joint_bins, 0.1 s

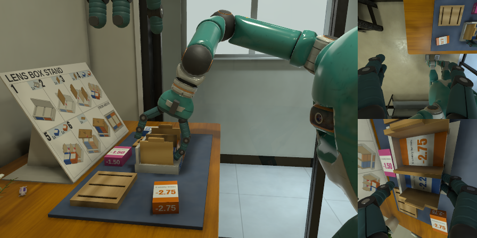R joints 136 44 -98 109 77 -70 -86, 537 3 824, 42 3 -91, -90 -6 -42, 97, tips 0 -57 145, 12 57 147, -12 57 147. L joints 164 90 -98 91 -61 115 -52, 454 340 1102, 0 0 -100, 0 -100 0, 126, tips 0 75 145, 12 -74 147, -12 -74 147. Torso joints 329. Base. Camera 334 663 1070, 21 -94 -25, -98 -22 -1

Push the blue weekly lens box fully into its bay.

131 129 130 130 133 125 129 201 128 128 128 128 128 128 128 128 128 128 128 128 128 128 128 128 255 128 128 128 128 128 128 128 128 128 128 128 128 128
